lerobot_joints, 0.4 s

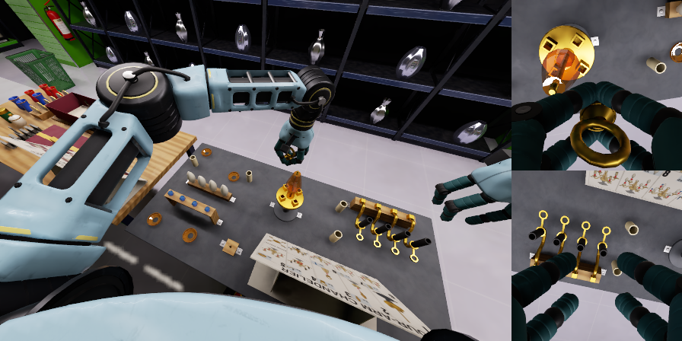R joints -1 81 24 126 -84 114 125, 340 -374 401, 0 0 -100, 0 100 0, 30, tips 19 -23 131, 19 23 131, -19 23 131, -19 -23 131. L joints 102 2 -101 72 -80 87 135, 493 -36 334, 4 7 -100, 39 92 8, 0, tips 20 5 129, 19 -6 130, -19 -5 130, -19 6 131. Torso joints 820. Base. Head 9 53. Camera 128 9 732, 60 9 -80, 15 -99 0
{"right_j1.pos": -1.1, "right_j2.pos": 80.5, "right_j3.pos": 24.4, "right_j4.pos": 126.1, "right_j5.pos": -84.0, "right_j6.pos": 114.3, "right_j7.pos": 125.2, "right_grip.pos": 26, "right_thumb_x.pos": 18.6, "right_thumb_y.pos": -22.7, "right_thumb_z.pos": 131.3, "right_index_x.pos": 18.6, "right_index_y.pos": 23.0, "right_index_z.pos": 130.7, "right_middle_x.pos": -18.6, "right_middle_y.pos": 23.0, "right_middle_z.pos": 130.7, "right_ring_x.pos": -18.6, "right_ring_y.pos": -23.1, "right_ring_z.pos": 130.7, "left_j1.pos": 101.6, "left_j2.pos": 2.4, "left_j3.pos": -100.7, "left_j4.pos": 71.8, "left_j5.pos": -79.5, "left_j6.pos": 87.0, "left_j7.pos": 134.9, "left_grip.pos": 0, "left_thumb_x.pos": 19.5, "left_thumb_y.pos": 5.2, "left_thumb_z.pos": 129.4, "left_index_x.pos": 18.6, "left_index_y.pos": -5.6, "left_index_z.pos": 130.2, "left_middle_x.pos": -18.6, "left_middle_y.pos": -5.2, "left_middle_z.pos": 130.2, "left_ring_x.pos": -18.6, "left_ring_y.pos": 5.8, "left_ring_z.pos": 130.7, "t1.pos": 820.2, "forward.pos": 0.0, "left.pos": 0.0, "turn_left.pos": 0.0, "pan.pos": 8.8, "tilt.pos": 52.6}

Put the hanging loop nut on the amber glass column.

{"right_j1.pos": -1.0, "right_j2.pos": 80.8, "right_j3.pos": 24.3, "right_j4.pos": 126.2, "right_j5.pos": -83.7, "right_j6.pos": 114.1, "right_j7.pos": 125.4, "right_grip.pos": 26, "right_thumb_x.pos": 18.6, "right_thumb_y.pos": -22.8, "right_thumb_z.pos": 131.3, "right_index_x.pos": 18.6, "right_index_y.pos": 23.0, "right_index_z.pos": 130.6, "right_middle_x.pos": -18.6, "right_middle_y.pos": 23.0, "right_middle_z.pos": 130.6, "right_ring_x.pos": -18.6, "right_ring_y.pos": -23.0, "right_ring_z.pos": 130.6, "left_j1.pos": 101.0, "left_j2.pos": -6.7, "left_j3.pos": -100.2, "left_j4.pos": 61.1, "left_j5.pos": -78.4, "left_j6.pos": 88.1, "left_j7.pos": 142.2, "left_grip.pos": 0, "left_thumb_x.pos": 18.9, "left_thumb_y.pos": -7.9, "left_thumb_z.pos": 122.7, "left_index_x.pos": 18.6, "left_index_y.pos": 15.9, "left_index_z.pos": 117.8, "left_middle_x.pos": -18.6, "left_middle_y.pos": 16.6, "left_middle_z.pos": 117.0, "left_ring_x.pos": -18.6, "left_ring_y.pos": -17.1, "left_ring_z.pos": 117.3, "t1.pos": 820.2, "forward.pos": 0.1, "left.pos": -0.1, "turn_left.pos": 0.0, "pan.pos": 8.8, "tilt.pos": 52.6}
